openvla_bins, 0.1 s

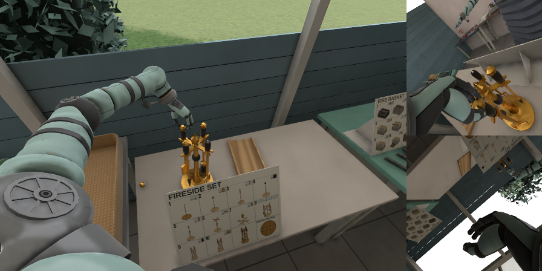R 619 225 328, 73 -46 50, -68 -47 56, 16, tips 13 25 105, 20 54 105, 6 53 105. L -79 -32 747, 0 72 69, -94 -24 25, 18, tips 12 -22 105, 20 -53 105, 5 -53 105. Base. Head 32 44. Camera 830, 0 -72 -69

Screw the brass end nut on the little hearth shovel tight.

128 128 128 128 128 128 50 128 128 128 128 128 128 128 128 128 128 128 128 128 128 128 10 128 133 130 129 125 129 128 125 130 128 128 128 128 128
